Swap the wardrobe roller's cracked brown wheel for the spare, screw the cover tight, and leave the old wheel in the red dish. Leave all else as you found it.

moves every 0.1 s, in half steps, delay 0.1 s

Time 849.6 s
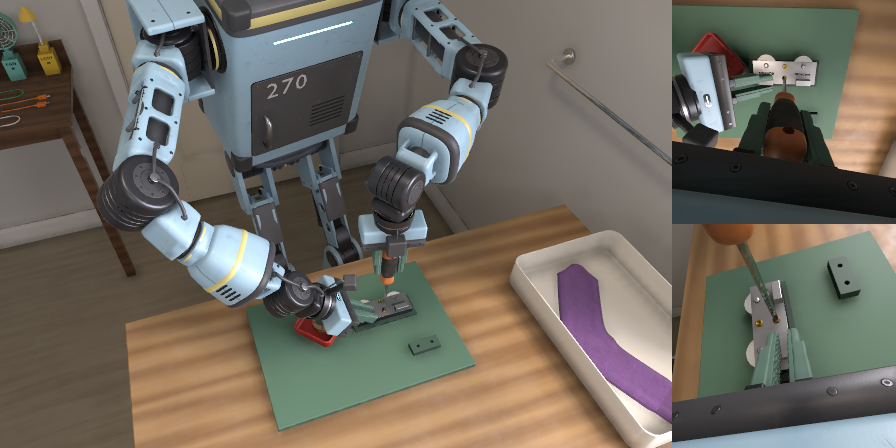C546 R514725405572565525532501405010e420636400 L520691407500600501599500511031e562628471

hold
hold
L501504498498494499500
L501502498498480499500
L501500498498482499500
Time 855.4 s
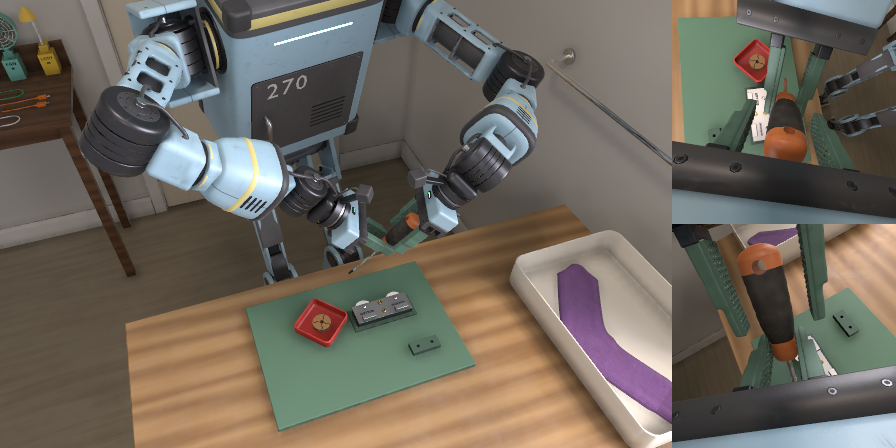C546 R523689420576565500500501400025e424606399 L524683420439579498500502600060e587643493

L513484501
L523470501499498502500e514478508
L535456504499494502500
R496502498501504503500 L543450512498482504520
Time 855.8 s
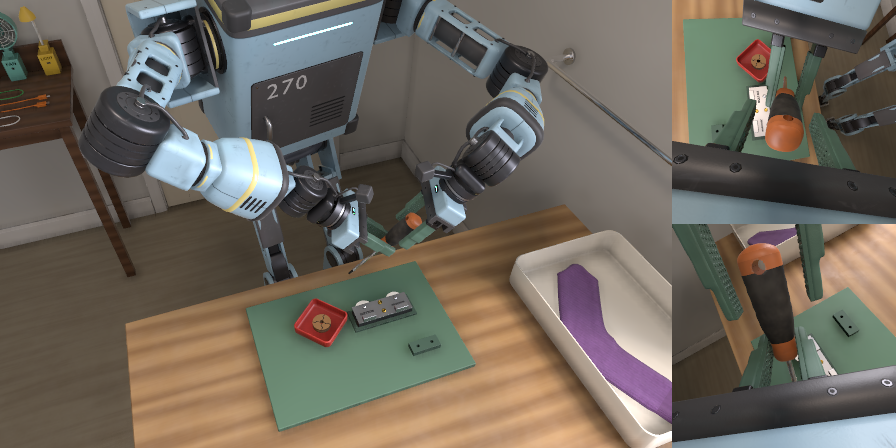C546 R523689420576565500500501400025e424606399 L529677420439579496498503600060e590639495

R492508499504514506500 L540456519498466510500
R484512497509528510500 L539462525496452514500
R476520494511544515500e517500501 L537466531496442515500
R469524491513556521500e517514501 L536470533496440515500
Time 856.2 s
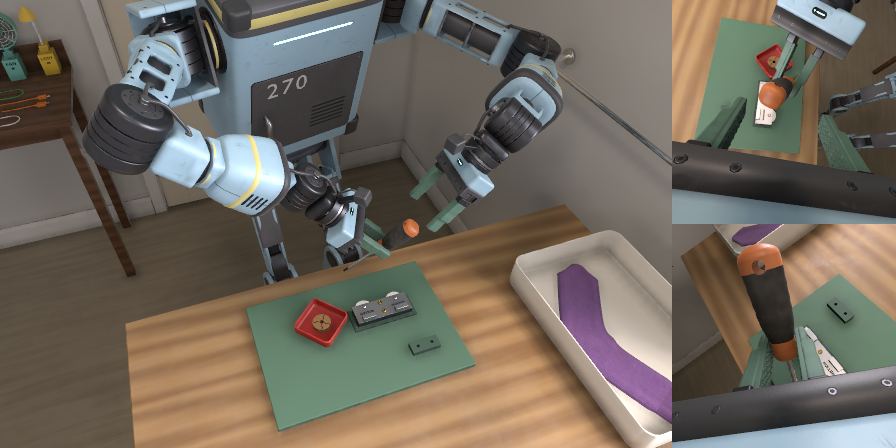C546 R520692419570571489480506402025e426605400 L537668426437573474465504594080e601638511

R464528493515562526500e524516499 L537470531495440517500
R462526492515562526500e533508503 L533472525496448515500
R461530494516562524500e540506504 L524486521500462511500
R463524495514562523500 L513488510499478506500
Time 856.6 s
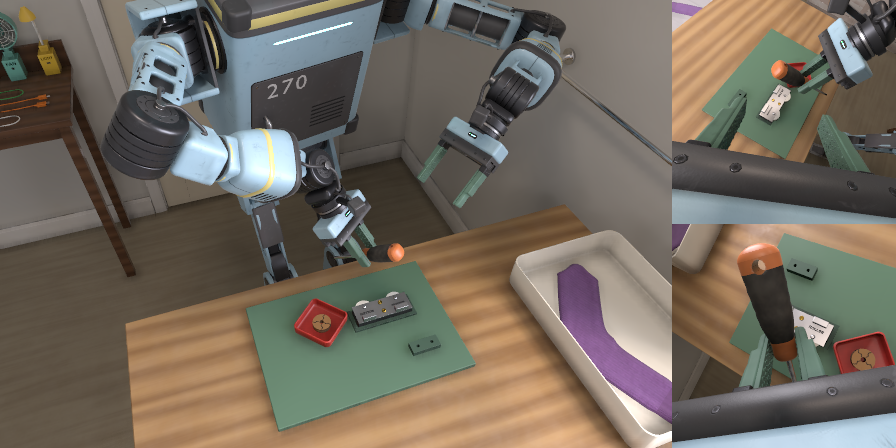C546 R512698418546584471437509423025e432608400 L544662432444565449432501574080e607636529

R460528496516562524500 L505498504
R465526491515562522500
R471526486515562520500 L500500500500500500500
R484524471516564513500
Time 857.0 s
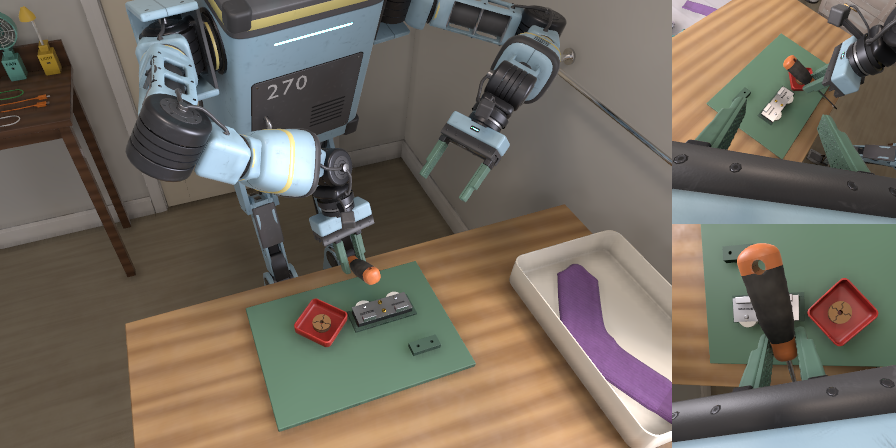C546 R504704416517593467408503461025e439611401 L545662432445564446430500571080e608636531

R502522455516564503500
R514522443517564496500
R519522434516566494500e504526502
R522520433514566493500
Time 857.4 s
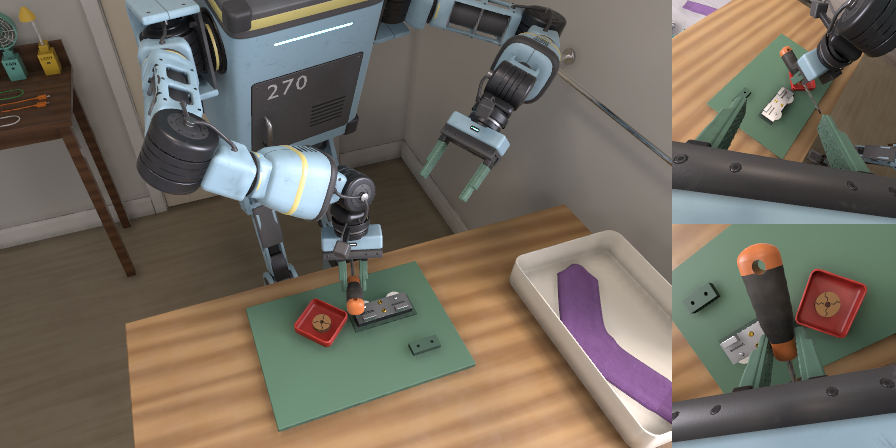C546 R506709404502597475401505511025e440617401 L545662432446565446430500571080e608636531

R524520434514566493500
R522524433514566493500
R525520432514566493500
R525520432514564493500
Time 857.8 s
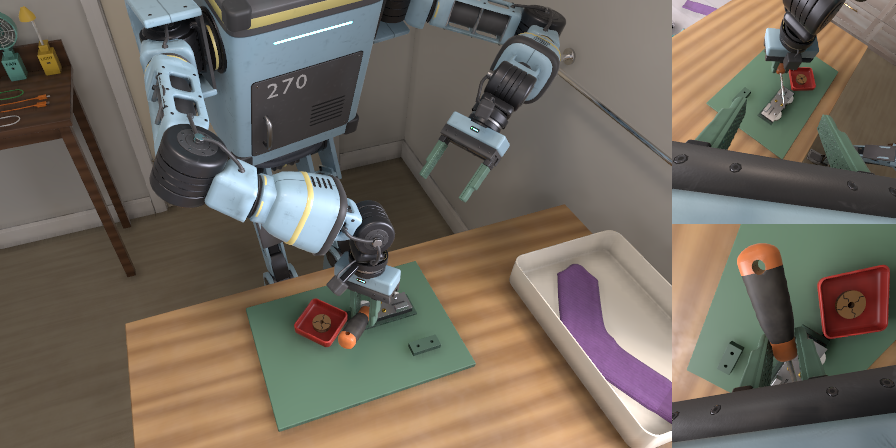C546 R511713390497599486418506558025e443625402 L545662432446565446430500571080e608635531

R525520432514566493500 L500500500
R525522437511562494500e540536519
R524524445511554494500e546536524
R518528458509542495500 L500500500
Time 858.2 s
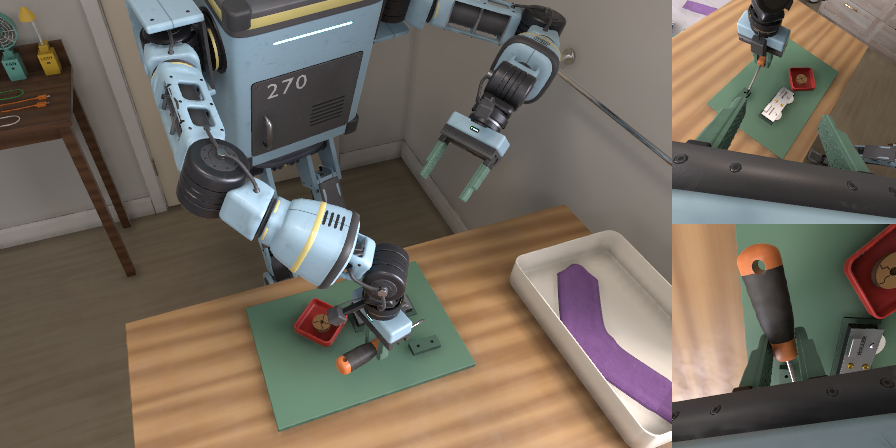C546 R516719377498600498453501588025e451634406 L545662432446565446430500571080e608636531

R509532473503524497500
R503534488500510500500
R500524496
R501512498
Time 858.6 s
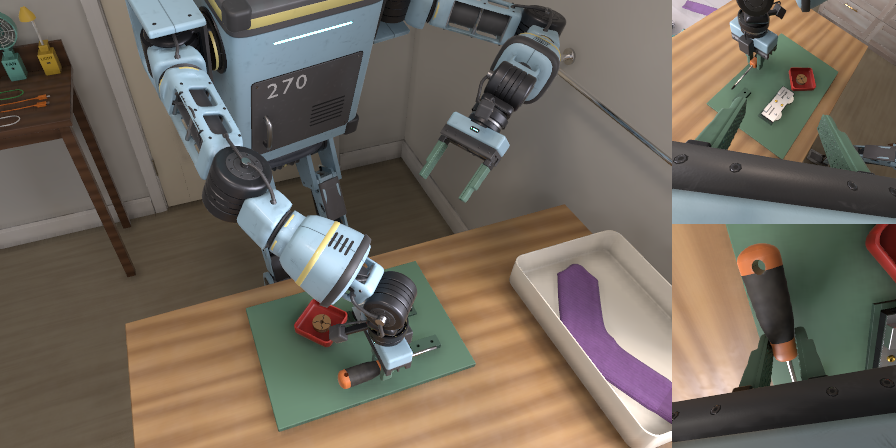C546 R517725373499600500464500593025e457641410 L545662432445565446430500571080e608636531

R501504498
hold
hold
R500504500
R500510500
